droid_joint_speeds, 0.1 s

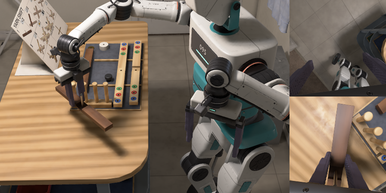R joints 102 20 -103 60 -76 89 -73, 591 -163 139, 0 -1 -100, -93 -36 0, 35. L joints 169 73 -132 110 -60 115 -102, 309 391 321, 0 0 -100, 67 -74 0, 128. Torso joints 379. Base. Camera 789 1193 1287, -25 -72 -65, -94 35 -3

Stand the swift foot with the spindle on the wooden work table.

[-0.36, -0.06, -0.09, 0.16, -0.21, -0.42, 0.11, 0.80, 0.01, 0.02, 0.00, 0.01, 0.00, 0.01, 0.01, 0.00, 0.001, 0.000, 0.000, 0.00]
